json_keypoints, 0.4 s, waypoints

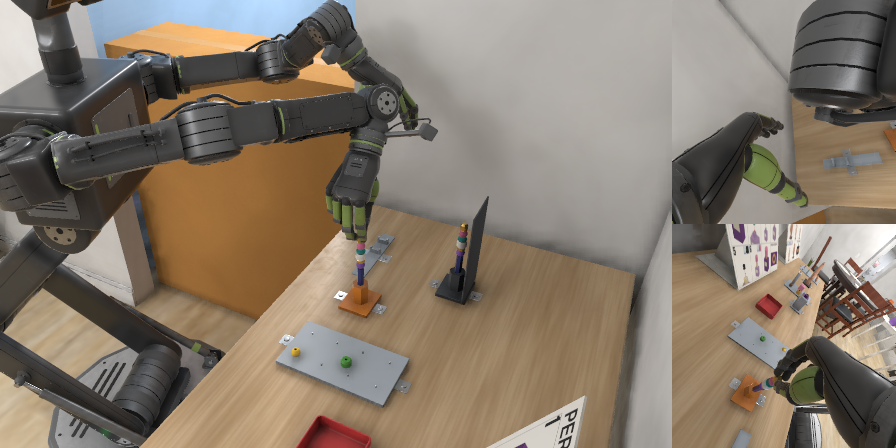R 581 -111 945, 2 -2 -100, -30 -96 1, 4, tips 15 37 125, 24 56 125, 7 57 125, -10 40 66, -22 39 60. L 597 109 1046, 0 0 -100, -100 0 0, 96, tips 15 12 123, 21 -106 124, 4 -106 125, -13 -107 122, -28 -104 102. Base. Camera 660 -936 1515, -12 82 -56, 99 14 -1
{"right": {"points": [579.0, -108.9, 1065.1, 584.9, -99.6, 945.0, 577.8, -122.5, 945.3], "thumb": [14.9, 37.4, 124.6], "index": [23.9, 56.2, 125.4], "middle": [7.0, 56.6, 124.9], "ring": [-9.6, 40.1, 66.4], "little": [-21.6, 39.2, 59.6]}, "left": {"points": [597.0, 108.6, 1165.9, 538.7, 108.6, 1046.0, 654.7, 108.7, 1045.7], "thumb": [15.1, 12.0, 123.1], "index": [21.1, -105.7, 124.2], "middle": [4.0, -106.2, 125.3], "ring": [-12.5, -106.9, 121.5], "little": [-28.1, -104.4, 102.2]}, "base": [0.0, 0.0, 0.000]}

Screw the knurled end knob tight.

{"right": {"points": [578.0, -108.3, 1065.7, 581.2, -90.4, 945.5, 578.3, -129.8, 946.0], "thumb": [16.6, 29.6, 123.5], "index": [23.4, 65.7, 125.9], "middle": [6.6, 65.3, 125.0], "ring": [-9.6, 40.1, 66.6], "little": [-21.5, 39.2, 59.6]}, "left": {"points": [597.5, 108.8, 1165.6, 539.2, 108.7, 1045.7, 655.2, 108.8, 1045.4]}, "base": [0.1, 0.0, 0.000]}
